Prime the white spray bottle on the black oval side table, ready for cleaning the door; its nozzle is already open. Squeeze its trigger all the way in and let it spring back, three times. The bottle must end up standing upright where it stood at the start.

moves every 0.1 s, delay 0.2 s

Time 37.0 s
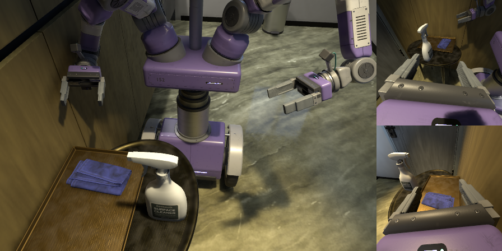C543 R423625406511525404402488486094e452551433 L563614395407529479486524596094e597540451

hold
L495501497502498500500
L488502492504496501500
L477503485507493501500
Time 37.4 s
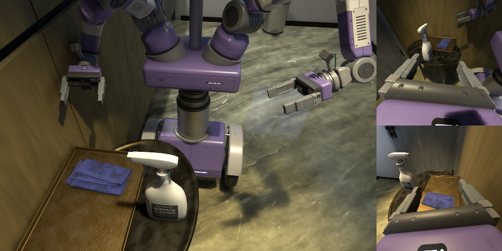C543 R423625406511525404402488486094e452551434 L562614394407529479485523596094e596540451

L468505480510489501500
L462506478512487500500
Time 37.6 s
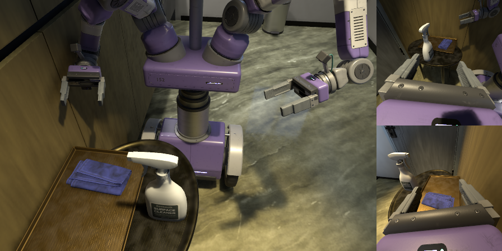C543 R423625406511525404402488486094e452551434 L557615391408530476481518596094e595539450

L460506479513487499500
L459507480513488499500
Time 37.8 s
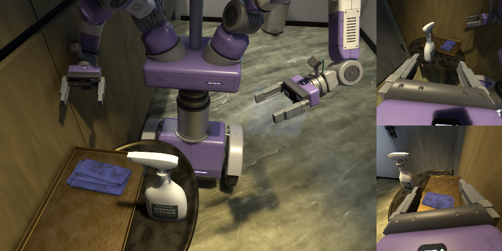C543 R423625406511525404402488486094e452551434 L549616387410532470471510595094e593538449

L459507481513488498500
L459507482513488497500
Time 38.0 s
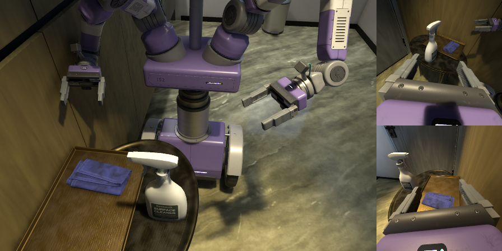C543 R423625406511525404402488486094e452551433 L540617382413535465463501593094e589537448

L459505484512488496500
L460505485512488496500
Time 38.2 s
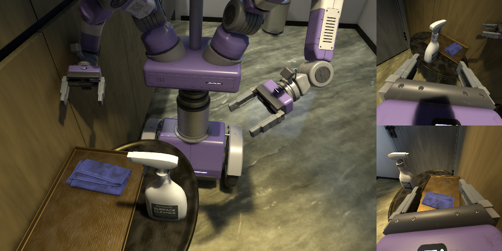C543 R423625406511525404402488486094e452551434 L532619378417541461455492589094e585536446

L461505486512488496500
L462505487512487496500
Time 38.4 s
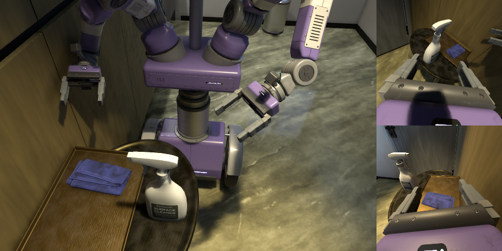C543 R423625406511525404402488486094e452551433 L523620375422547458447486584094e581534445

L463504488511486495500
L465503490510485494500
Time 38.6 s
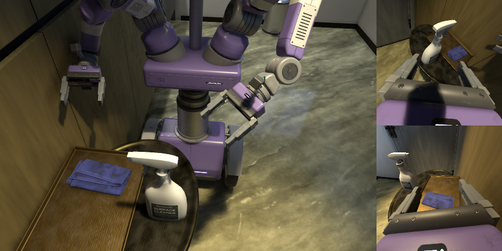C543 R423625406511525404402488486094e452551434 L514621372427553456439480577094e577534443

L467503491510485494500
L470502492509485493500
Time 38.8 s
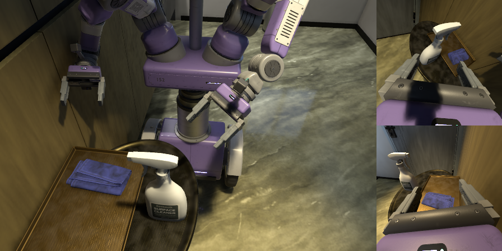C543 R423625406511525404402488486094e452551434 L507622370435559453430477568094e572533442

L473502492508485493500
L475501494506485492500
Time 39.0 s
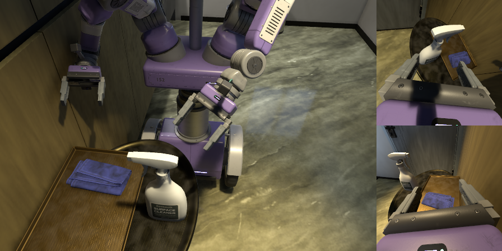C543 R423625406511525404402488486094e452551434 L500623368443566450422476558094e565532441

L477500494505484491500
L479498494504484490500
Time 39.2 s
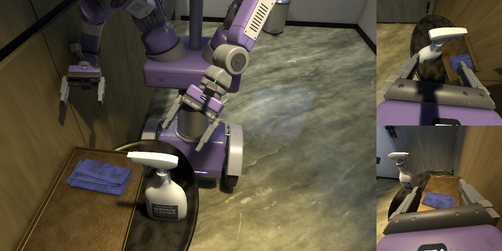C543 R423625406511525404402488486094e452551434 L495623367453571448415478548094e554530442

L482498495504484490500
L484498495503484490500
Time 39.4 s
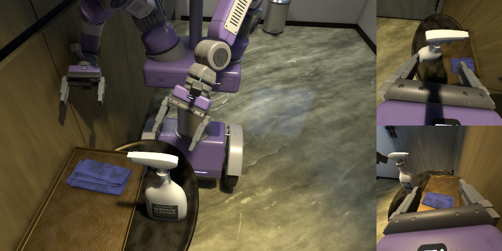C543 R423625406511525404402488486094e452551434 L491623366461575446410482539094e547529443

L485498496502485489500
L488498497502488490500
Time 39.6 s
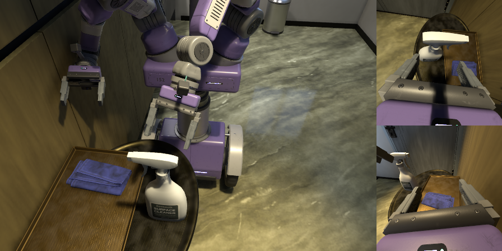C543 R423625406511525404402488486094e452551434 L486623365476580445404489525094e531529447

L493499498501491493500
L497500499501495496500
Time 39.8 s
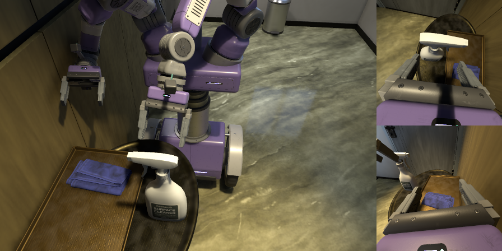C543 R422625406511525404402488486094e452551433 L484622364488582444401496516094e524531448

hold
hold
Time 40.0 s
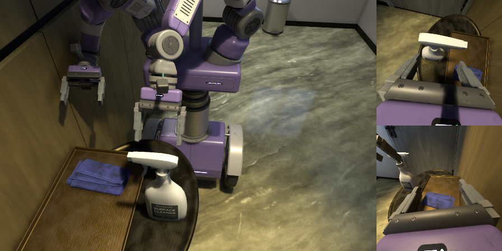C543 R423625406511525404402488486094e452551433 L483622364493583444401500511094e521532449

L500501499
L499507495
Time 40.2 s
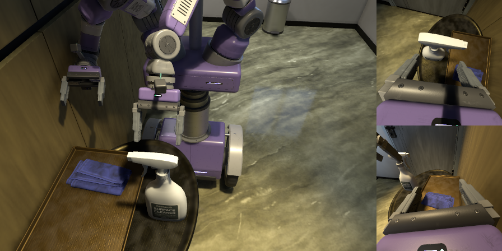C543 R423625406511525404402488486094e452551434 L483622364494583445401500511094e521532449

L498515489
L498525483499501499500
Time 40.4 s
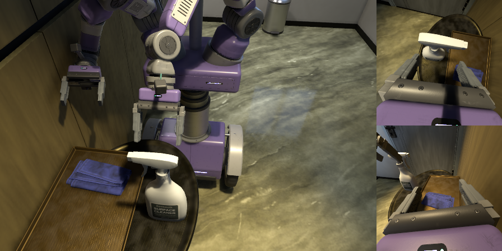C543 R423625406511525404402488486094e452551433 L483623363493583445401500511094e520533448

L497530480e493523478
L497531479e495525476
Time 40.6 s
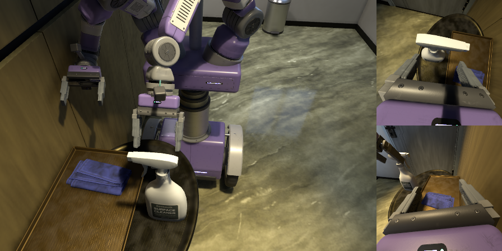C543 R423625406511525404402488486094e452551433 L482628360494583444401501512094e518537444

L498528480e494524480
L498520487
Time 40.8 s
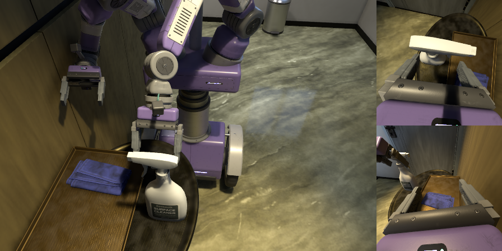C543 R423625406511525404402488486094e452551434 L481635355494583444401501512094e517542439

L499511493500500501492
L500505496
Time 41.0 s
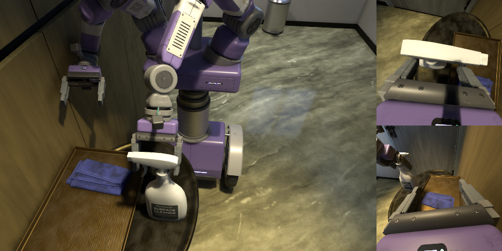C543 R423625406511525404402488486094e452551434 L481640352494583444401501512094e516546436

L500503498500500500483
L500501499
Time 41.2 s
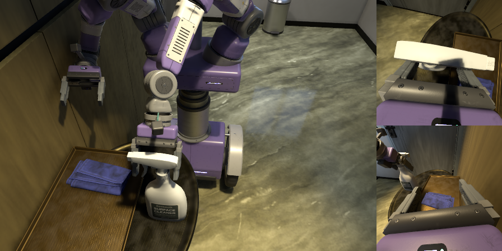C543 R423625406511525404402488486094e452551433 L481641351493583444401500512094e516547435

L502500500500500500474
L504500499
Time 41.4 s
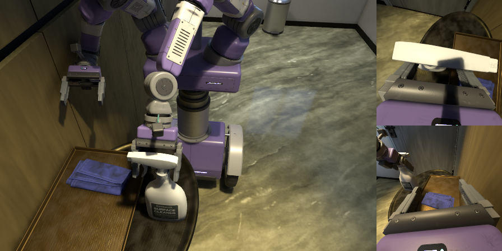C543 R423625406511525404402488486094e452551433 L481641351494583444401500512082e516548435

L504500499500500500490
L505500499500500500490
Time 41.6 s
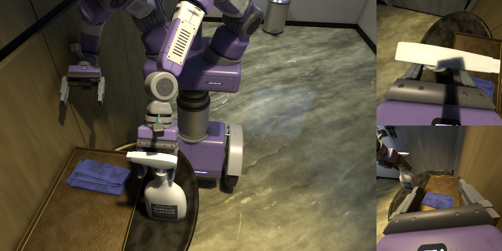C543 R423625406511525404402488486094e452551433 L482642351493583444401500512069e516548435

L504500500500500500490
L505500500500500500490
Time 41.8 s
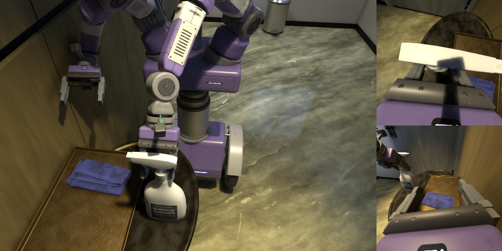C543 R423625406511525404402488486094e452551433 L482642350493583444401500512061e517547435

L503500500500500500490
L501500500500500499490
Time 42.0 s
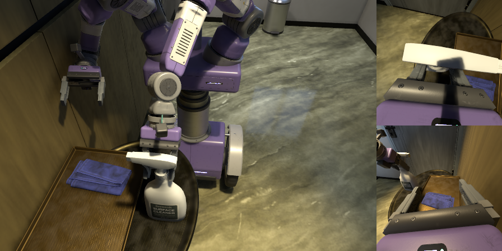C543 R423625406511525404402488486094e452551433 L483641350493583444401500512054e517547435

L500500500500500500490
L500500500500500500490
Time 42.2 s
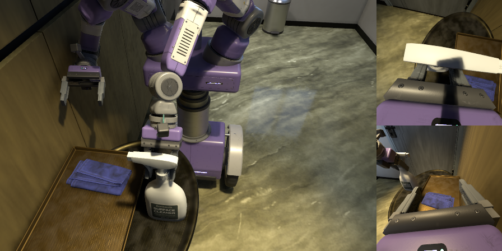C543 R423625406511525404402488486094e452551433 L484641350493583444401500512052e517547435

L500500499500500500490
hold
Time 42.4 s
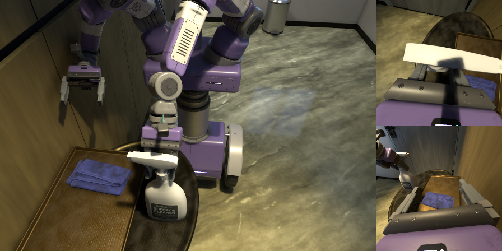C543 R423625406511525404402488486094e452551433 L484641350493583444401500512052e517547435

L500500500
L497500500
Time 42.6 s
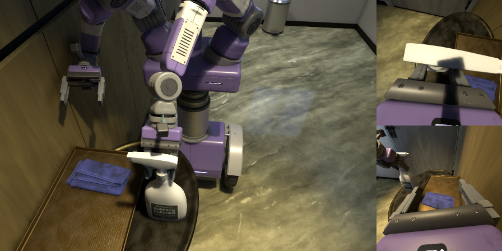C543 R423625406511525404402488486094e452551433 L484641350493583444401500512051e518547434

L494500501500500500512
L492500501
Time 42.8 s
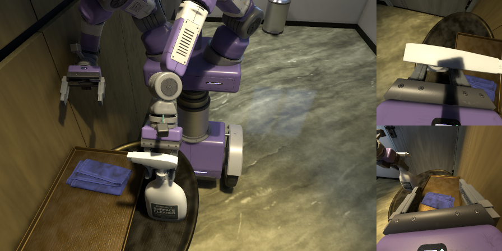C543 R423625406511525404402488486094e452551433 L484641350494583444401501512051e517547435

L493500501500500500529
hold
